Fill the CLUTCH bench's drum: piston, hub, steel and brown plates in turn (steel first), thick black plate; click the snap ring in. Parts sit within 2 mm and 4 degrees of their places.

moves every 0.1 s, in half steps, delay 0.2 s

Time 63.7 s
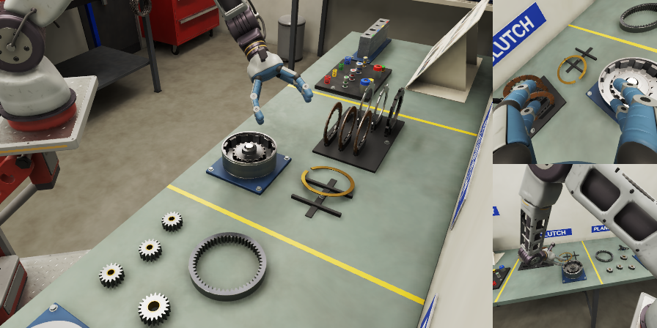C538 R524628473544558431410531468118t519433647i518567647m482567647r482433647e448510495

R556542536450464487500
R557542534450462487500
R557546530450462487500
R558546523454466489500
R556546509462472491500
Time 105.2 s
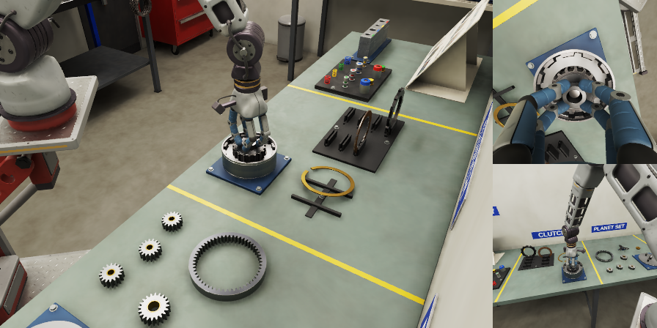C538 R500642454501600501443500582012t519486645i518514645m482515646r482483646e445502458

R500504500i501480491m501477489r501523490
Ri501480491m501477489r501523490
R500498500i501480491m501477489r501522490
Ri502480491m501477489r502522490
Ri502480491m502477489r502522490
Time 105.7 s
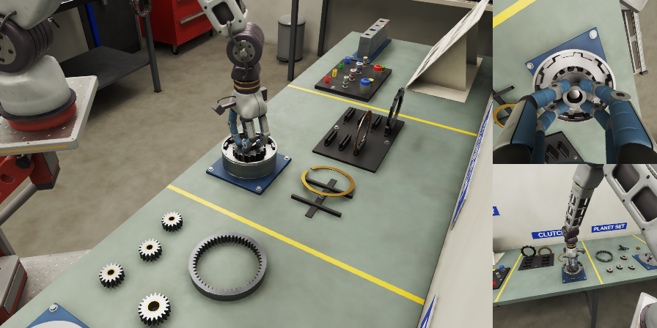C538 R500642454501600501443500582012t519486645i518514645m482515646r482484645e445502458

Ri502480491m502477489r502522490
Ri502480491m502477489r502522490
Ri502480491m502477489r502522490
Rt499513495i502480491m502477489r502522490
R498498499502500501500i502480491m502477489r502522490
R498496499504500502500i502480491m502477489r502522490
R500496500504500505500i502480490m502477489r502522490
R500496500504500505500i502480491m502477489r502522490
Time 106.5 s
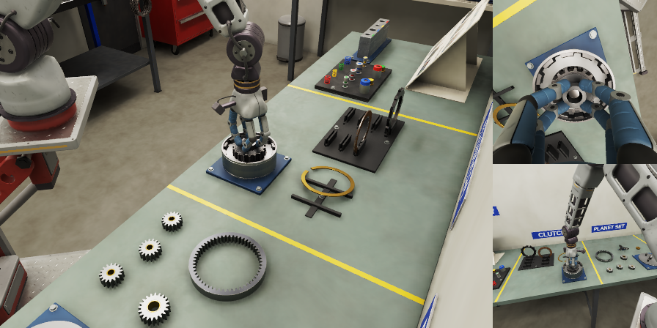C538 R500642454501600501443500582012t519486646i518514645m482515646r482483645e445502458

Ri502480491m502477489r502522490
Ri502480491m502477489r502522490
Rt498513494i502480491m502477489r502523490
Ri502480491m502477489r502523490
Ri502480491m502477489r502523490
Ri502481491m502477489r502523490
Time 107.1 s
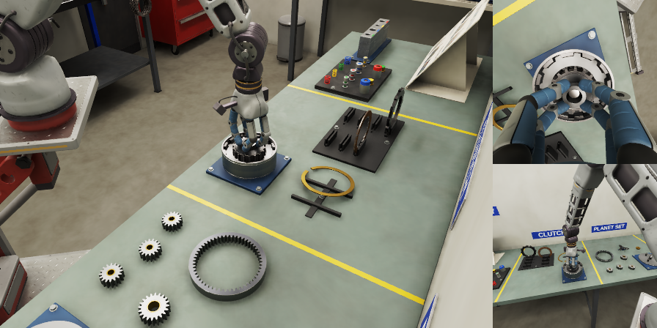C538 R500642454499600503443497582012t519486646i518514645m482515646r482483645e445502457

Ri502481491m502477489r502523490
R497500501i502481491m502477489r502523490
Ri502481491m502477489r502523490
R500502500500502500500i502481491m502477489r502523490
R500500500498502499500i502481491m502477489r502523490
R500500500i502481491m502477489r502523490
R499498502497502501500i502481491m502477489r502523490
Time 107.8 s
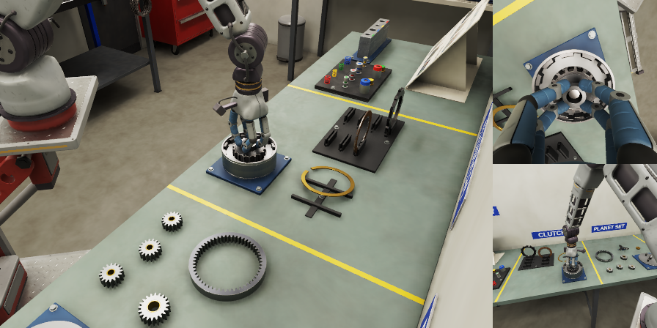C538 R500643454499600503444497582012t519486646i518514645m482515646r482483646e446502457

R500498500497502501500i502481491m502477489r502523490
R500498500i502481491m502477489r502523490
Ri502481491m502477489r502523490
Ri502481491m502477489r502523490
Ri502481491m502477489r502523490
Ri502481491m502477489r502523490
R500498500500502500500i502481491m502477489r502523490
R500498500499504497500i502481491m502477489r502523490
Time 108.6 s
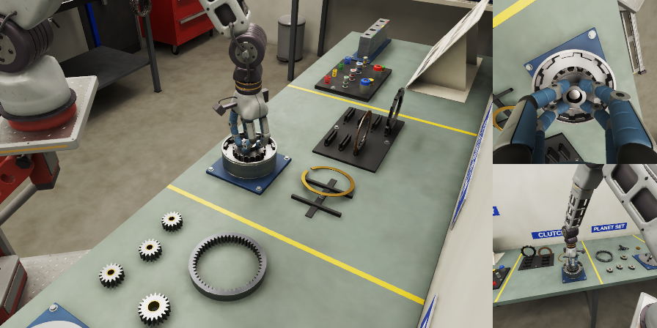C538 R500643454499600501444498583012t519486646i518514645m482515646r482483646e446503458

R500498500499506497500i502481491m502477489r502523490
R500496500499506497500i502481491m502477489r502523490
R500498500i502481491m502477489r502523490
Ri502481491m502477489r502522490
R500500500500502500500i502481491m502477489r502523490
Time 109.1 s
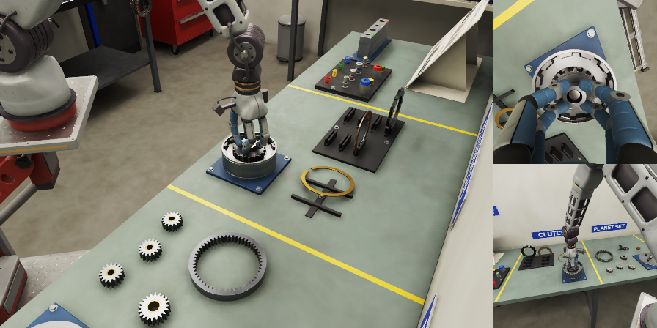C538 R500643454501600501448500585012t519486646i518514645m482515646r482483646e446502458

R498502499i502481491m502477489r502523490
Ri502481491m502477489r502523490
R500502500i502481491m502477489r502523490
R500504500i502481491m502477489r502523490
R500506500i502481491m502477489r502523490
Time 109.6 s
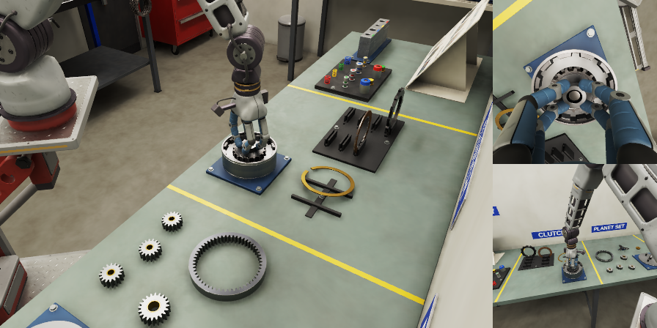C538 R500644454501600501448500586012t519486646i518514645m482515646r482483646e446503458

R500504500i502481491m502477489r502523490
R500504500i502481491m502477489r502523490
R500504500i502481491m502477489r502523490
R500504500i502481491m502477489r502523490
Ri502481491m502477489r502523490
